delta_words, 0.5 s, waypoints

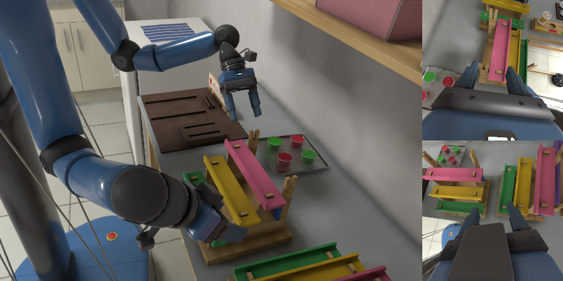R 52 480 402, 59 70 40, 56 0 -83, 64. L 118 481 773, 27 71 -66, -94 3 -35, 62. Base. Camera 738, 3 60 80, 100 -5 0

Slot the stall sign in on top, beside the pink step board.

R right 0 L left 12 down 5 away 118 tipaway 2 close 8 B500500500
